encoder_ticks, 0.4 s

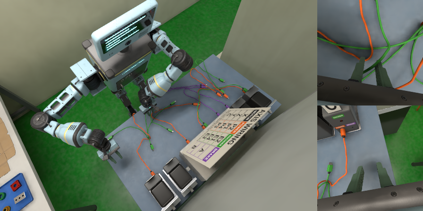R joints 113 83 -94 122 68 -65 44, 483 -407 158, 50 0 -87, 0 -100 0, 31. L joints 130 -5 -119 110 89 -59 114, 347 -58 64, 14 0 -99, 0 -100 0, 26. Torso joints 439. Base. Camera 805 -272 1198, -37 23 -90, 64 76 -7
3338,2993,984,3440,2824,1312,2550,31,3532,1986,693,3302,3058,1379,3342,26,439,0,0,2048

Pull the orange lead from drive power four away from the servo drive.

3338,2994,984,3440,2824,1312,2550,31,3536,1989,697,3304,3063,1376,3340,31,439,0,0,2048
